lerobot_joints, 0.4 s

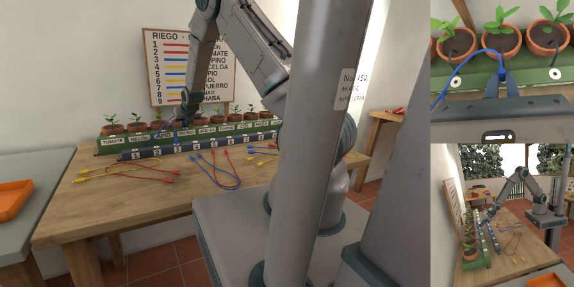R joints -26 39 -16 106 6 -8 8, 703 131 98, 71 3 -71, 6 -100 1, 13. Torso joints 507. Base. Camera -228 299 367, 88 -30 -36, -32 -95 1
{"j1.pos": -26.0, "j2.pos": 38.9, "j3.pos": -15.5, "j4.pos": 105.7, "j5.pos": 6.2, "j6.pos": -7.6, "j7.pos": 7.9, "grip.pos": 12, "t1.pos": 507.2, "forward.pos": 0.0, "left.pos": 0.0, "turn_left.pos": 0.0}

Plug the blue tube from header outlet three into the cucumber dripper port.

{"j1.pos": -25.0, "j2.pos": 39.5, "j3.pos": -14.8, "j4.pos": 105.0, "j5.pos": 5.7, "j6.pos": -7.5, "j7.pos": 7.8, "grip.pos": 0, "t1.pos": 506.9, "forward.pos": 0.0, "left.pos": 0.0, "turn_left.pos": 0.0}
